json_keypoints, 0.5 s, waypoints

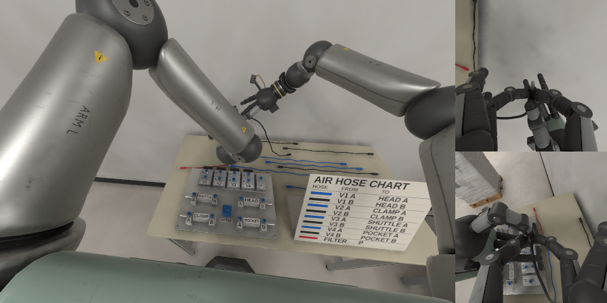R 632 2 1186, -13 73 -67, 96 -6 -26, 13, tips 0 -16 145, 23 103 129, 0 14 147, -23 103 129. L 636 18 1176, 97 -5 -24, 25 25 94, 5, tips 0 13 127, 23 -77 145, 0 -10 130, -23 -77 145. Base. Head 6 49. Camera 134 7 1554, 65 7 -76, 10 -99 0
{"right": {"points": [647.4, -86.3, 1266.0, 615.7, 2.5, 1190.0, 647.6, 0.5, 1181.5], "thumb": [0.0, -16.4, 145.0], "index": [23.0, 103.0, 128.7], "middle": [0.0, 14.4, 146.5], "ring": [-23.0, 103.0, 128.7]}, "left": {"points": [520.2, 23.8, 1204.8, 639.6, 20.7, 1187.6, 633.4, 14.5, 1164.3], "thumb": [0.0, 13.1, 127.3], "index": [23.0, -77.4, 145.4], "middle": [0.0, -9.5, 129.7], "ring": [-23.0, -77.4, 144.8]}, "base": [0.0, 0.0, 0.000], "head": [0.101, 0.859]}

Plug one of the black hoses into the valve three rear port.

{"right": {"points": [647.3, -86.4, 1266.0, 621.9, 2.1, 1188.4, 641.2, 0.9, 1183.2], "thumb": [0.0, 2.6, 137.5], "index": [23.0, 97.0, 133.7], "middle": [0.0, -13.4, 133.6], "ring": [-23.0, 97.0, 133.7]}, "left": {"points": [520.2, 23.8, 1205.0, 639.0, 20.2, 1185.3, 634.0, 15.2, 1166.6], "thumb": [0.0, -0.4, 118.1], "index": [23.0, -77.3, 145.5], "middle": [0.0, 11.6, 115.7], "ring": [-23.0, -78.0, 144.7]}, "base": [-0.1, 0.0, 0.000], "head": [0.102, 0.856]}
